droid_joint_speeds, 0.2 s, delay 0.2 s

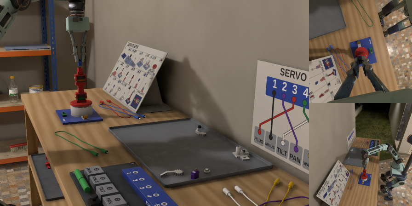R joints -26 34 15 60 -15 93 -50, 510 274 277, -1 -16 -99, -100 4 1, 11. Torso joints 287. Base. Camera 91 -1502 540, 39 88 -25, 91 -40 1

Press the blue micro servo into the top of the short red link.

[0.00, 0.00, 0.00, 0.06, 0.00, -0.06, 0.01, 1.00, 0.000, 0.000, 0.000, 0.00]
